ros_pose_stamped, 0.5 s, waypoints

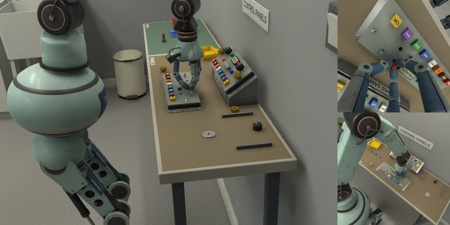R 365 -135 44, 0 0 -100, -26 97 0, 9, tips 0 -11 146, 11 6 146, -11 6 146. Base. Camera 231 -1361 542, 4 90 -43, 99 -8 -7
pose: {position: {x: 0.3649, y: -0.1353, z: 0.0442}, orientation: {x: 0.130, y: -0.991, z: 0.001, w: 0.000}}
gripper: {position: 0.0086}
thumb: {thumb_x: 0.0000, thumb_y: -0.0113, thumb_z: 0.1458}
index: {index_x: 0.0110, index_y: 0.0064, index_z: 0.1459}
middle: {middle_x: -0.0112, middle_y: 0.0062, middle_z: 0.1458}
base: {forward: 0.0000, left: 0.0000, turn_left: 0.000}

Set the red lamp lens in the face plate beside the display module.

pose: {position: {x: 0.3649, y: -0.1345, z: 0.0360}, orientation: {x: 0.130, y: -0.991, z: 0.001, w: 0.000}}
gripper: {position: 0.0000}
thumb: {thumb_x: 0.0000, thumb_y: -0.0063, thumb_z: 0.1433}
index: {index_x: 0.0043, index_y: 0.0026, index_z: 0.1422}
middle: {middle_x: -0.0052, middle_y: 0.0033, middle_z: 0.1428}
base: {forward: -0.0001, left: 0.0001, turn_left: 0.000}
